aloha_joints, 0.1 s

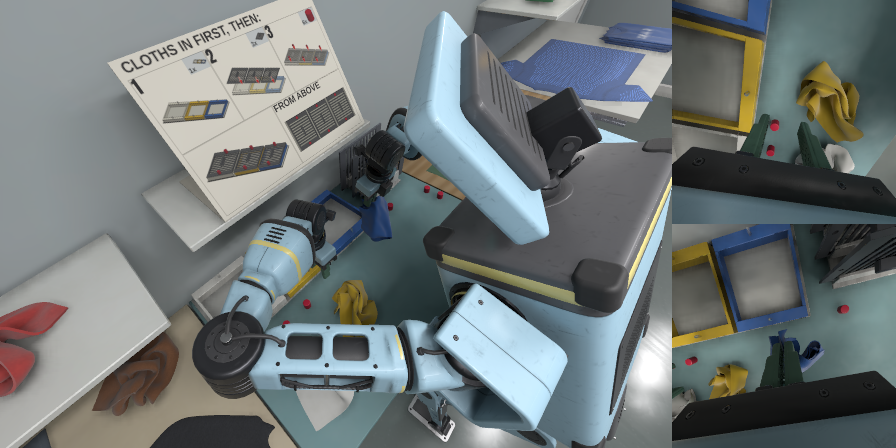R joints 118 18 -86 107 81 -93 89, 464 -19 187, 24 0 -97, 0 -100 0, 4. L joints 125 50 -103 118 94 -83 -23, 438 220 132, -1 0 -100, -100 0 1, 40. Torso joints 427. Base. Camera 61 455 821, 50 -42 -76, -72 -69 -9
[2.187, 0.871, -1.803, 2.053, 1.647, -1.443, -0.404, 0.37, 2.068, 0.311, -1.505, 1.874, 1.415, -1.631, 1.550, 0.03, 0.427, 0.000, 0.000, 0.000]

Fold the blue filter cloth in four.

[2.181, 0.869, -1.807, 2.051, 1.644, -1.440, -0.405, 0.37, 2.090, 0.318, -1.474, 1.908, 1.514, -1.667, 1.579, 0.02, 0.429, 0.000, 0.000, 0.000]
